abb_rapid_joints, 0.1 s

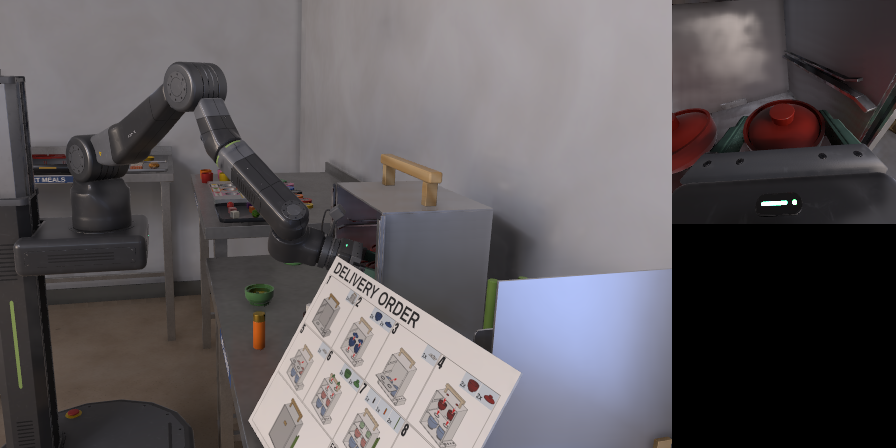R joints 54 71 53 113 35 53, 658 -568 927, 91 -33 -26, -35 -94 0, 99. Torso joints 508. Base. Camera 226 -1624 1306, 27 93 -24, 96 -27 3
MoveAbsJ [53.6,70.8,52.6,113.3,35.3,52.5], vmax, fine, tool0;
g_MoveTo 99.3;
Set_torso [507.9];
Set_base [0.0,0.0,0.0];

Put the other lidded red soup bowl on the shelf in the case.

MoveAbsJ [51.4,72.4,48.4,112.1,32.7,55.4], vmax, fine, tool0;
g_MoveTo 89.1;
Set_base [0.0,-0.1,0.0];
